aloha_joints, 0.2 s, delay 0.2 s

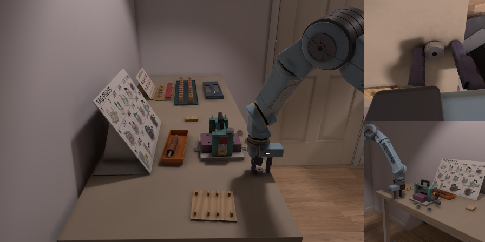R joints -11 54 -18 94 15 42 3, 613 -8 17, -1 1 -100, -58 -81 -1, 35. Torso joints 581. Base. Camera 127 605 529, 76 -51 -41, -57 -82 -3
[-0.183, 0.942, -0.311, 1.647, 0.265, 0.736, 0.050, 0.49, 0.581, 0.000, 0.000, 0.000]

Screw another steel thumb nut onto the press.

[-0.184, 0.941, -0.311, 1.648, 0.265, 0.734, 0.050, 0.00, 0.581, 0.000, 0.000, 0.000]
